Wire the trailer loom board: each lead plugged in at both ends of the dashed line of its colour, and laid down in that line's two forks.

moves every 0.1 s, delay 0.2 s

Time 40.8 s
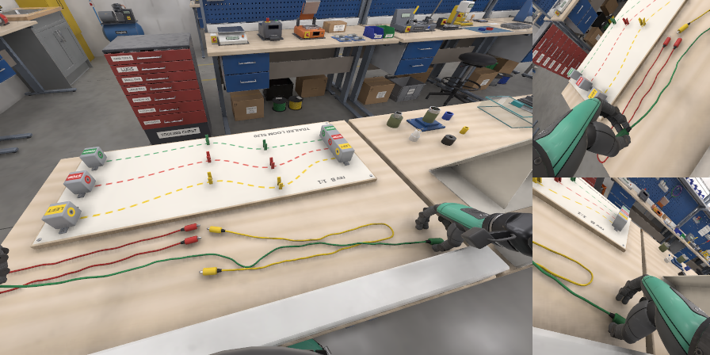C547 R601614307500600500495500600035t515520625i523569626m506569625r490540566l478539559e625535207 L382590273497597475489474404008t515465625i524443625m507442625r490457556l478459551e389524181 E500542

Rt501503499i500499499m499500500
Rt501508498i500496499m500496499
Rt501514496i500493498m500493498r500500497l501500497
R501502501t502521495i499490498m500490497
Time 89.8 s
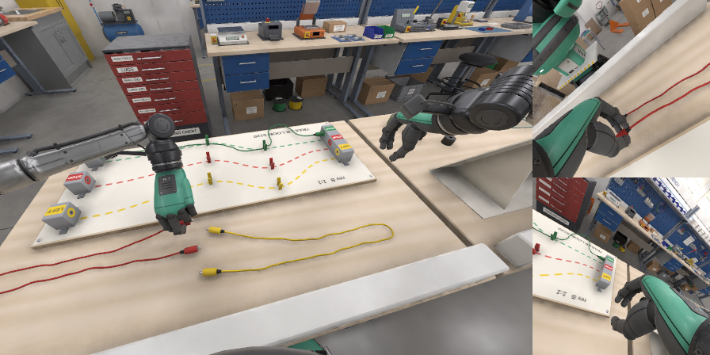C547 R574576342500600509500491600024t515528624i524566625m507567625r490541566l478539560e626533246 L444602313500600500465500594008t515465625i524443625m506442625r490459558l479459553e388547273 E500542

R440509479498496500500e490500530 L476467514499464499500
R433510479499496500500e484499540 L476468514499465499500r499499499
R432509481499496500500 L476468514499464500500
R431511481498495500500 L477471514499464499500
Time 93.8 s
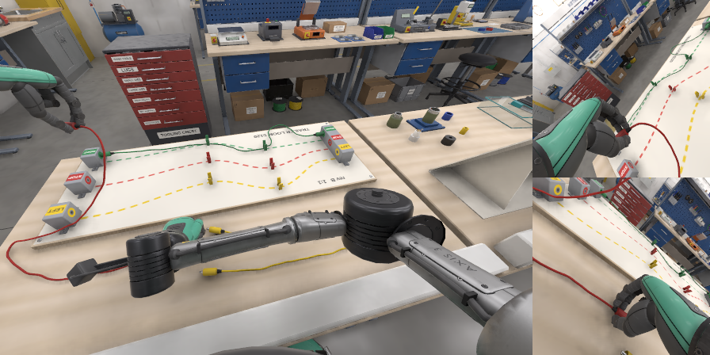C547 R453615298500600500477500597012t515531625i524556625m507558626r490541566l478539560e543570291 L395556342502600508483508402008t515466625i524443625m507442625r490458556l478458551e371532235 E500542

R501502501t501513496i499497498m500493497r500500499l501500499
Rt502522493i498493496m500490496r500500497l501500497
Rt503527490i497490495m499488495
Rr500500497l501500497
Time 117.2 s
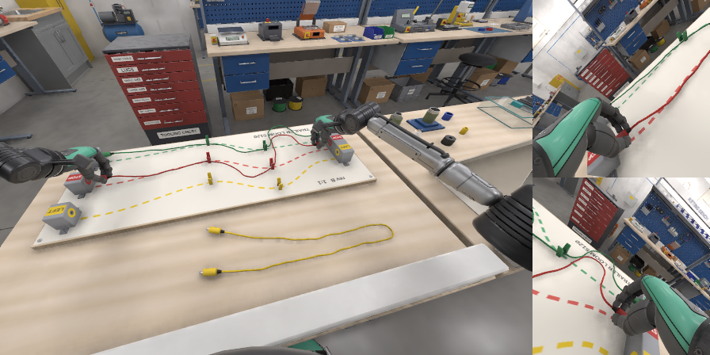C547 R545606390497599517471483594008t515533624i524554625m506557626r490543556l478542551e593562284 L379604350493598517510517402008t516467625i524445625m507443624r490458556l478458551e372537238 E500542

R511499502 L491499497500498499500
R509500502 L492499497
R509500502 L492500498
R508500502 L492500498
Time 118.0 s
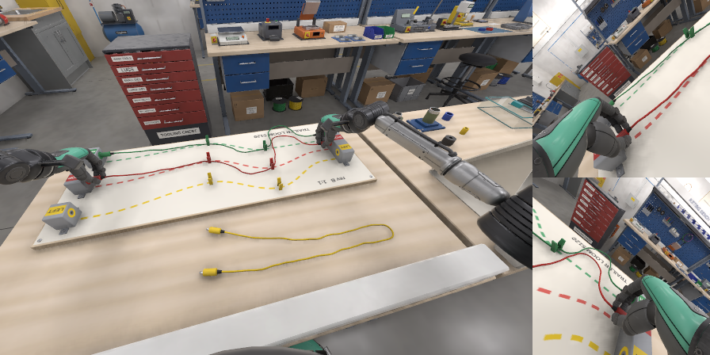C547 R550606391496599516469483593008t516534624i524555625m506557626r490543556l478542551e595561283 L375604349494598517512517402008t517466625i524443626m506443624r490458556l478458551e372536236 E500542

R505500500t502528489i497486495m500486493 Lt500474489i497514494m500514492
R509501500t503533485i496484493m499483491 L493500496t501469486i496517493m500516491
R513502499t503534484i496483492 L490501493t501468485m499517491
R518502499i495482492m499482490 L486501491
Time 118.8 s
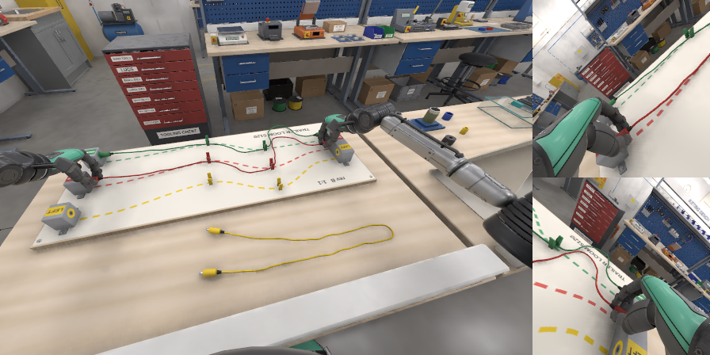C547 R553606390494598517468482593007t522537624i528559627m508560627r490543556l478542551e596561282 L373604347496598518511518402008t518464624i524441626m510441625r490458556l478458551e371535234 E500542

R517503501 L483503493
R505501502 L492500499m500519491
R495499502e496497505 L501499504
R493499502 L503499504
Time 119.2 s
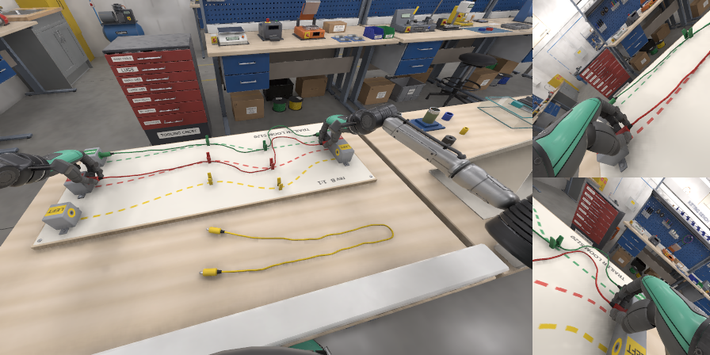C547 R553606391495598517468482593007t522538623i528559627m509561627r490543556l478542551e596562282 L372604347495598518510518402007t520462624i527440626m506439626r490458556l478458551e371536235 E500542

R495499501 L502499503i494518492m496518491
Rt500530486i495484493m497483492 Lt501471486i496514494m495515492
Rt501533484i495483493m497482491 L501499501t502469485i496515494m495515492
Lt502474489i498511496m496512495r500499499
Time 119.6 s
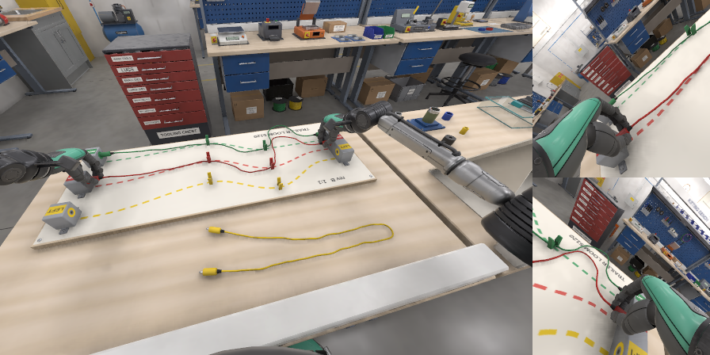C547 R552606391497598517469483594007t519535624i526556626m508558626r490543556l478542551e595561283 L373604348494598517512517402008t518464624i524442626m509441625r490458556l478458551e371536236 E500542

Lt502475489m498511495
Rt500524490i495489496m496487494 Lt501481493i498508497m499508496
R496500499t500507498i498497499m498496499 Lt500494498i499503499m501503499r500501500
Rt500499500i500501500m500501500 L501500501t500501500i500499500m501500500
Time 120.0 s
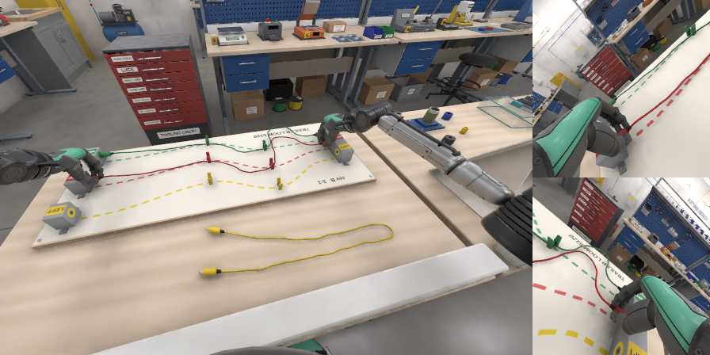C547 R552606391497598517469483594008t520535624i527556626m509558626r490543556l478542551e595561283 L373604348494598517512517402008t518464624i524441626m506441625r490457556l478458551e371536236 E500542

R496500499t500499500i501501500m501501500 Lt500501500i500499500m501499500
R496499499t500499500i501502500m501502500 L501499500t500501500i500498500m501498500
R499494499t501499500i500503500m500502500 L500494498t501501500i500497500m500497500
R501486498t500495499i499508499m500506499r500499502l500499501 L499486497t500505500i500494500m500494500r500501502l500501501
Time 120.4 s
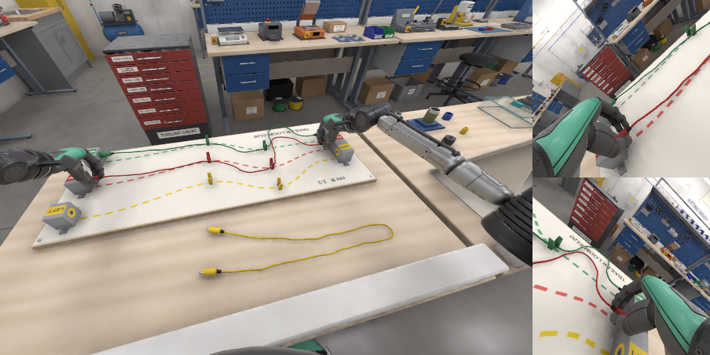C547 R551606391496598517469483594012t519532625i527558626m510561627r490543556l478542551e595561283 L374603349494598517512517402013t517467625i524440626m507439626r490458556l478458551e372536236 E500542

R503473497t498493500i499509499m498507499r500498504l500499503 L499473496t499506500i500494500r500501506l500501504
R501463495500499500500t497495500i498507499m498505499r500496505l501498506 L503462496t498505500r500501505l500501503
R499454493500497500500t497499500i498503500m497502500r500498506l500499504 L507454495500501500500l501501505
R495454491499493500500t497501500m498500500 L515454495499502499500r500500502
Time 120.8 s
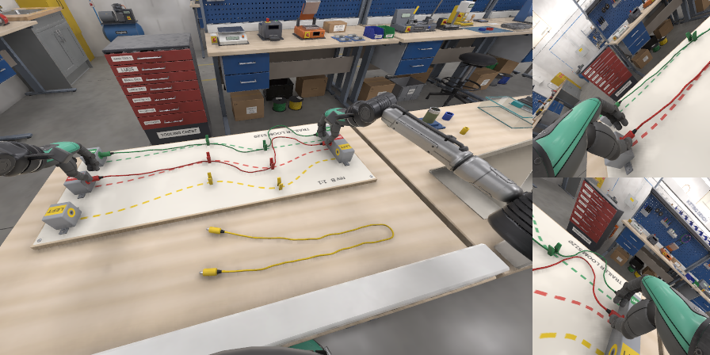C547 R551596390496598517469483593025t518527624i526566625m508567625r490541559l478540553e597558283 L374594347494598517512517402024t517472625i524434626m507434626r490459560l478460554e371534233 E500542

R490464488499485499500i499500500r500501503l500500502 L530462494497504499500t499500500r500500502l500500503
R483476484498477499500t499500500r500500502 L545474494496505498500r500500502l500500502
R479488481498471499500r500500502 L554485493495506498500r500500502l500500502
R476495479498468499500r500500502l500500502 L555492493495506497500m499500500r500500502
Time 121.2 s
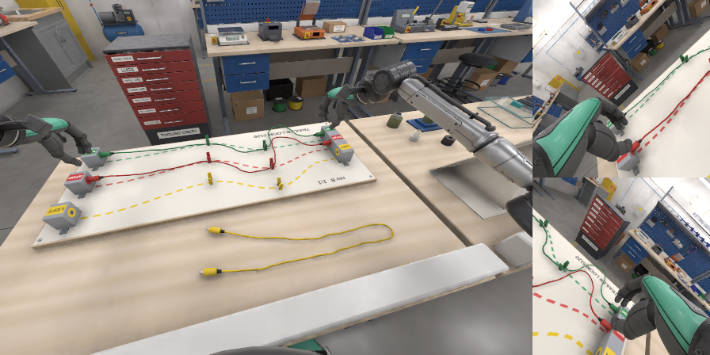C547 R547582385494599515451484586025t515527624i524567625m507567626r490540564l478540557e599553284 L385578345496599514508515401025t516473625i524433626m507434626r490459563l478460558e371531231 E500542

R475498478498467499500e491498508 L545496494496506498500r500500502
R474498478498466499500e488497510 L531498496
R474497478499466498500l501499501 L515498498499502499500l501501501
R474498478499466498500 L506499499
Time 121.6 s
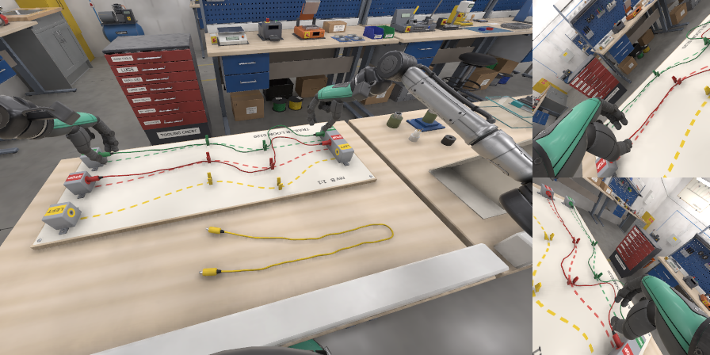C547 R537580376490599508418487556025t515527624i524567625m507567626r490540566l478540559e596552286 L403576342499600509501509400025t515473625i524433626m506434626r490459565l478460559e371533235 E500542

R474497478499467498500
R474498478499467497500 Lr500500501
R473501477499466497500
R472503476500466497500
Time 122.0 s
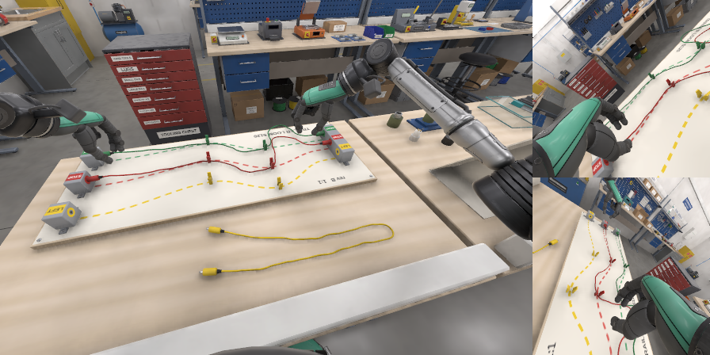C547 R525579366491600502401491506025t515527624i524567625m507567626r490540566l479539559e587551292 L405576342500600509500509400025t515473625i524433626m506434626r490459566l479461560e371533235 E500542

R470506474500466497500
R469508473500467497500
R468509472500467498500
R468510472501467498500e469495509
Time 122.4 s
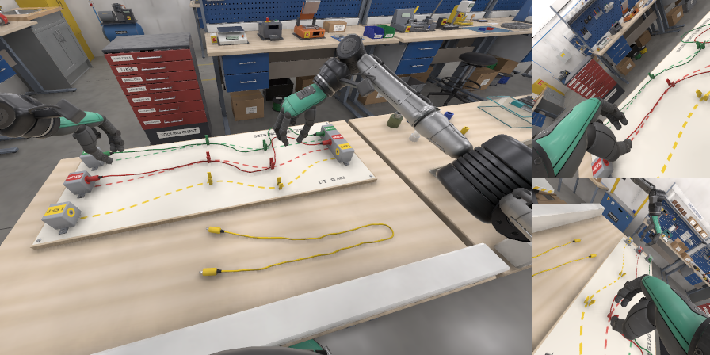C547 R515581356494600499406494465025t515527624i524567625m507567626r490540566l479539559e575550297 L405576342500600509500509400025t515473625i524433626m506434626r490459566l479461560e371533235 E500542

R468511472501466497500e469492506
R469510472502467498500e471489507
R470509473502469498500e472488506
R474508476501472498500e473489504
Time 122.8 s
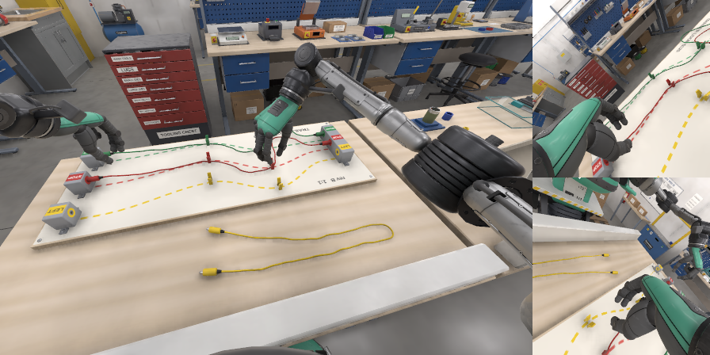C547 R502585345498600498433497426025t515527624i524567625m507567626r490540566l479539559e563548300 L405576342500600509500509400025t515473625i524433626m506434626r490459566l479461560e371533235 E500542

R480506482501478499500e478491502
R487505488501486500500e487493502
R494502494500494500500
hold
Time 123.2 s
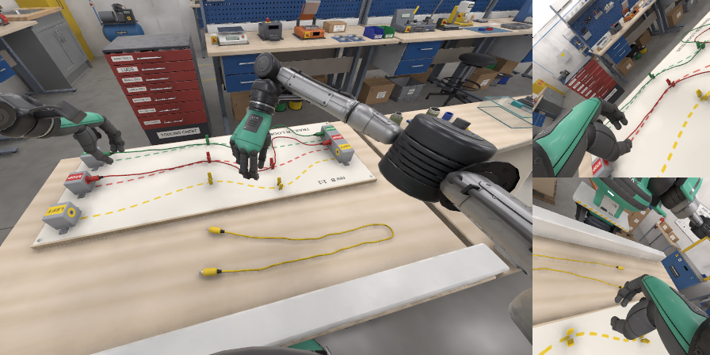C547 R494588338500600500459500409025t515527624i524567625m507567626r490540566l479539559e555544301 L405576342500600509500509400025t515473625i524433626m506434626r490459566l479461560e372533235 E500542

R500499500500500500500
hold
B499500502
B492499512
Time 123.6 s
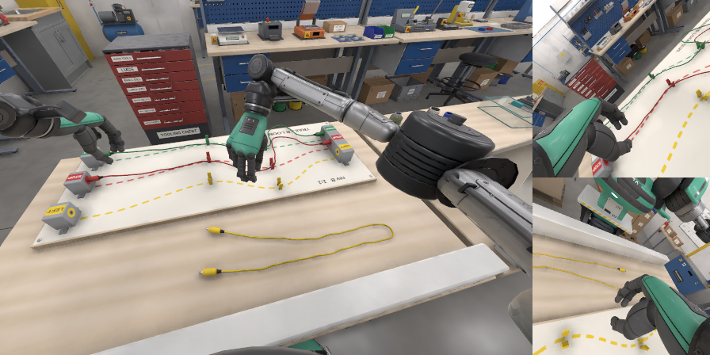C547 R493588337500600500461500408025t515527624i524567625m507567626r490540566l479539559e554543301 L405576342500600509500509400025t515473625i524433626m506434626r490459566l479461560e371533235 E500542

B481498529
B469497548
B462496559
B460495561
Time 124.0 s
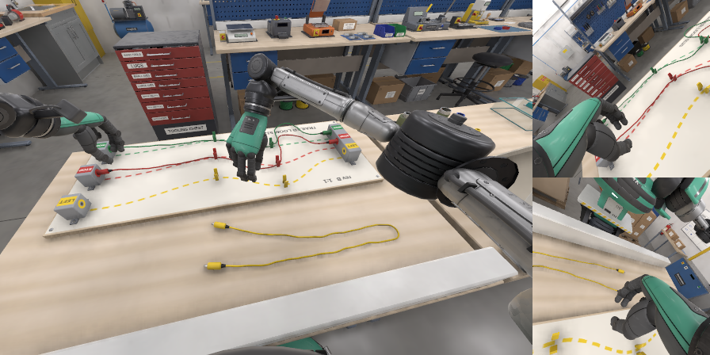C547 R493588337500600499461499408025t515527624i524567625m507567626r490540566l479539559e555543300 L405576342500600508500508400025t515473625i524433626m506434626r490459566l479461560e372533239 E500542

B464495554
B474497541
B487498521
hold
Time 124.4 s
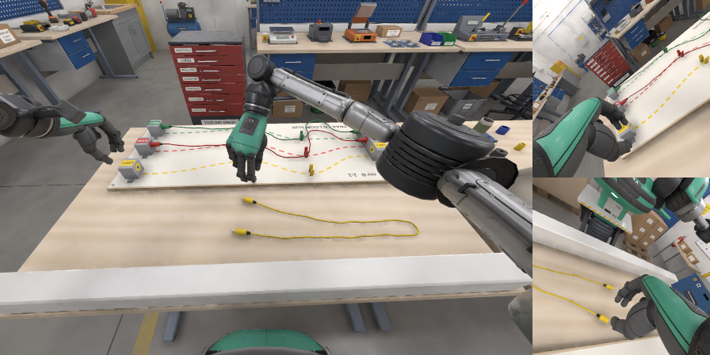C546 R493588337500600500461500408025t515527624i524567625m507567626r490540566l479539559e554543303 L405576343500600510500510400025t515473625i524433626m506434626r490459566l479461560e372533237 E500542

hold
hold
hold
hold
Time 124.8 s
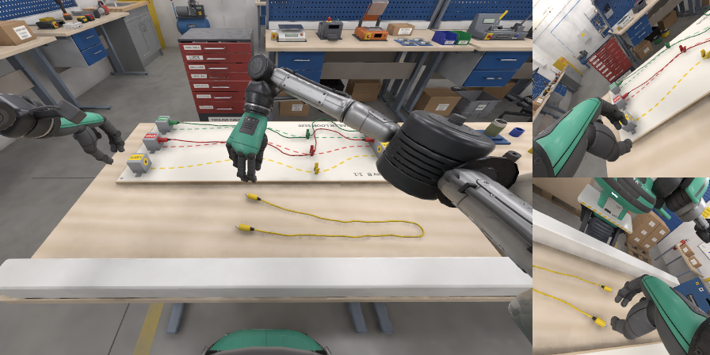C547 R493588337500600499461500408025t515527624i524567625m507567626r490540566l479539559e554543300 L405576342500600509500509400025t515473625i524433626m506434626r490459566l479461560e371533234 E500542

hold
hold
hold
hold
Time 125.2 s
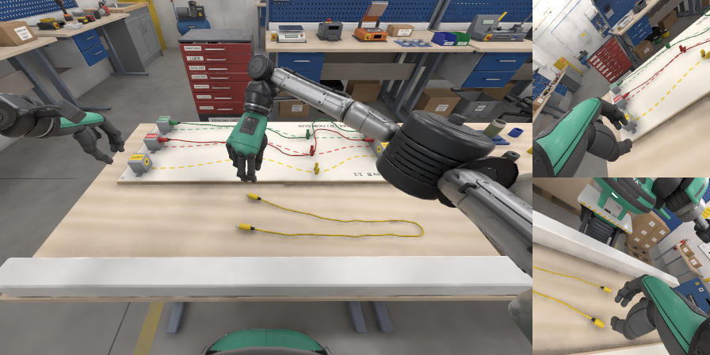C547 R493588337500600500461500408025t515527624i524567625m507567626r490540566l479539559e554543301 L405576342500600509500509400025t515473625i524433626m506434626r490459566l479461560e371533236 E500542

hold
R500504499 L500499500
R500510500 L500499502
R499519500
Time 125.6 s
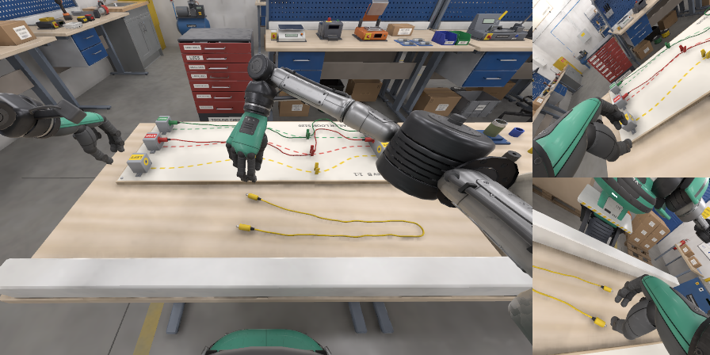C547 R493589337500600500461500408025t515527624i524567625m507567626r490540566l479539559e554544301 L405576343500600509500509400025t515473625i524433626m506434626r490459566l479461560e372533236 E500542

R499525499 L499500503
R500529498
R501528497
R499521501
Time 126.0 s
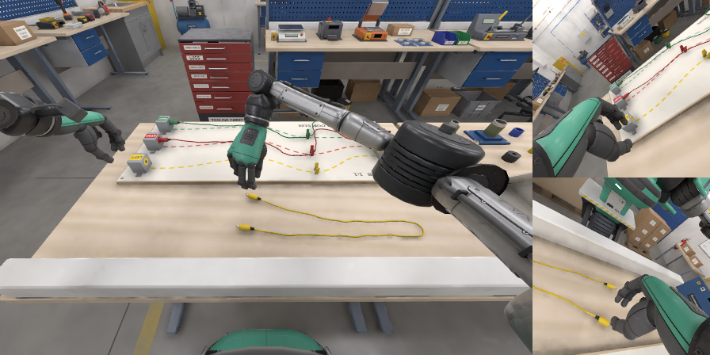C547 R493598336500600499461500408025t515527624i524567625m507567626r490540566l479539559e553548300 L405576343500600509500509400025t515473625i524433626m506434626r490459566l479461560e372534236 E500542

R497513505
R497506505
R499503502
hold
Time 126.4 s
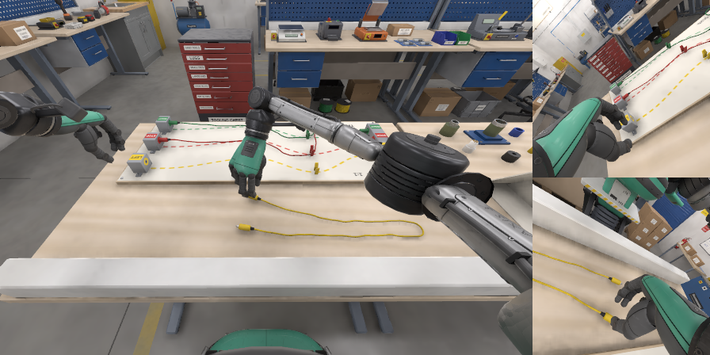C547 R492604338500600500461500408025t515527624i524567625m507567626r490540566l479539559e550550300 L405576343500600509500509400025t515473625i524433626m506434626r490459566l479461560e372534236 E500542

hold
hold
R500500500
hold
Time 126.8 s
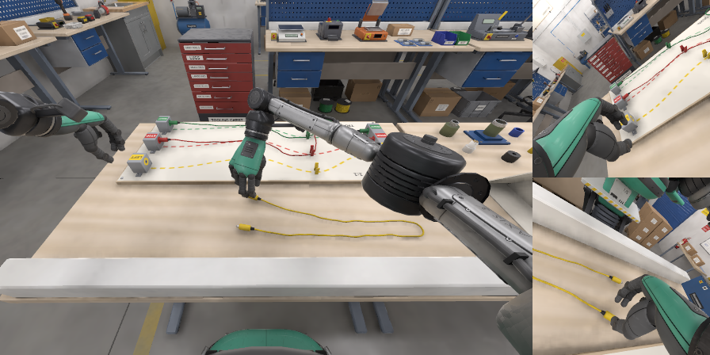C547 R492605338500600500461500408025t515527624i524567625m507567626r490540566l479539559e550550300 L405576343500600509500509400025t515473625i524433626m506434626r490459566l479461560e372534236 E500542

hold
R502505499
R505511499
R506519500
R505523501
R502520500
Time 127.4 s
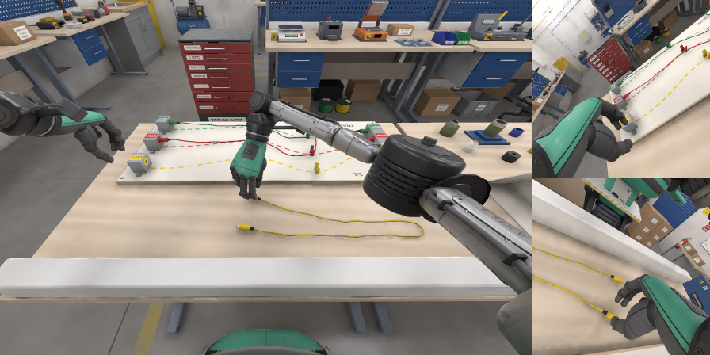C547 R493608338500600500461500408025t515527624i524567625m507567626r490540566l479539559e551552299 L405576343500600509500509400025t515473625i524433626m506434626r490459566l479461560e372534236 E500542

R501513500t500503500i499498500m500497500
R500506500t500505500i499495500m500494500
R500503500
Rt500505500i500495500m500494500
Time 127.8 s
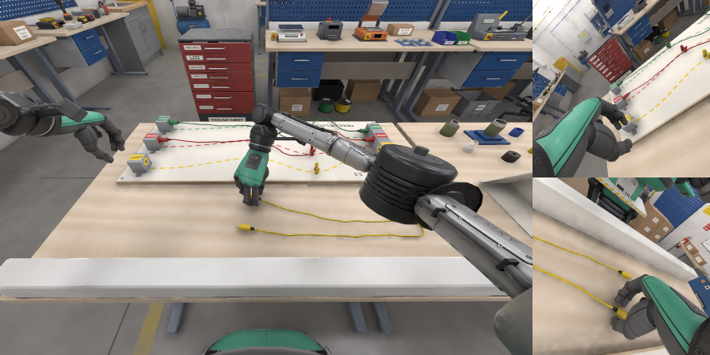C547 R494615338500600500461500408023t515528624i524566625m506565626r490540566l479539559e550555298 L405576343500600509500509400025t515473625i524433626m506434626r490459566l479461560e372534236 E500542

Rt500506500i500495500m500494500
Rt500506500i500495500m500494500
Rt500508499i500495500m500494499
Rt500503499i500495500m500499499
